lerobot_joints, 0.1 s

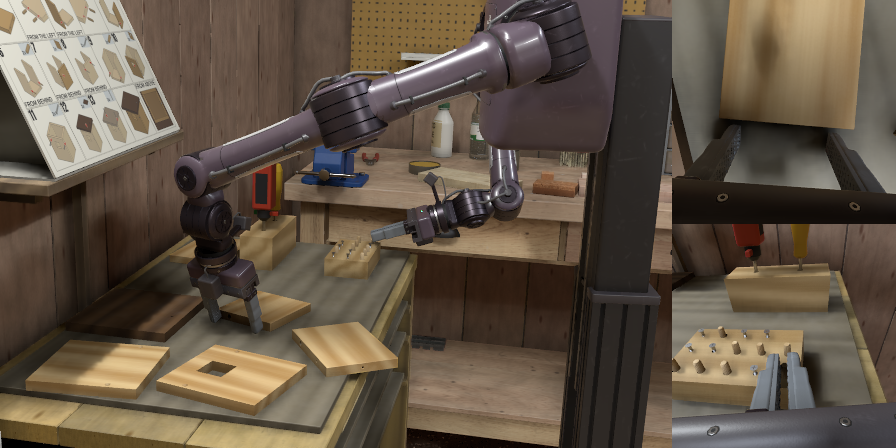R joints -4 70 -91 104 79 -7 -124, 311 -344 68, 95 1 -31, 1 -100 0, 6. L joints 70 13 -99 43 -66 16 2, 545 84 27, -17 -30 -94, -88 48 0, 80. Torso joints 840. Base. Camera 293 1545 595, 5 -96 -26, -100 -6 2
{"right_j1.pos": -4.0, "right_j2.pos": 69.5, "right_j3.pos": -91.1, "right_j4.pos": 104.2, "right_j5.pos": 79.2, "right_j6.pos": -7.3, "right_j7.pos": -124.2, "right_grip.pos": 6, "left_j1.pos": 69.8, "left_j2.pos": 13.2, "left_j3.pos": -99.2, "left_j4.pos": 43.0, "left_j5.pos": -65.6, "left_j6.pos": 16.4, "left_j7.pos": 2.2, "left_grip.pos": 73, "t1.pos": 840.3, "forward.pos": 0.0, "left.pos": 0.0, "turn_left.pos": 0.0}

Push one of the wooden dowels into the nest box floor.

{"right_j1.pos": -4.0, "right_j2.pos": 69.5, "right_j3.pos": -91.1, "right_j4.pos": 104.1, "right_j5.pos": 79.2, "right_j6.pos": -7.3, "right_j7.pos": -124.2, "right_grip.pos": 0, "left_j1.pos": 69.8, "left_j2.pos": 13.1, "left_j3.pos": -99.2, "left_j4.pos": 43.0, "left_j5.pos": -65.6, "left_j6.pos": 16.4, "left_j7.pos": 2.2, "left_grip.pos": 73, "t1.pos": 840.3, "forward.pos": 0.0, "left.pos": 0.0, "turn_left.pos": 0.0}
